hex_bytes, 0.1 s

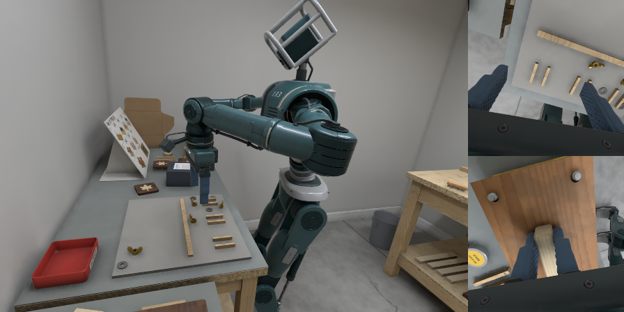R -195 400 1465, 0 100 0, 100 0 6, 20. L -70 301 596, 2 100 0, -37 1 93, 92. Base. Camera 498, 2 32 95, 100 -7 0

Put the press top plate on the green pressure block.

8017F980A800800800A86800800800800800800296800800800
